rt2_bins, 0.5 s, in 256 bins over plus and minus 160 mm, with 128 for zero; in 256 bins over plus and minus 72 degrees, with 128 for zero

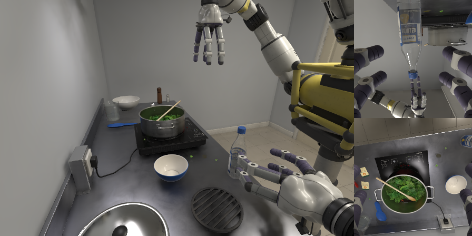R 648 -187 483, 0 0 -100, -16 99 0, 202, tips 29 -117 235, 29 116 235, -29 116 235, -29 -116 235. L 517 248 154, 27 -95 -14, 96 26 7, 115, tips 29 70 234, 29 -70 235, -29 -70 235, -29 70 235. Camera 803 741 526, 0 -93 -37, -100 0 -1

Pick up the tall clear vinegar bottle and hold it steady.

0 128 128 128 128 128 128 0 128 128 128 128 128 128 128 128 128 128 128 128 133 97 108 127 134 130 110 128 128 128 128 128 128 128 128 128 128 128 128
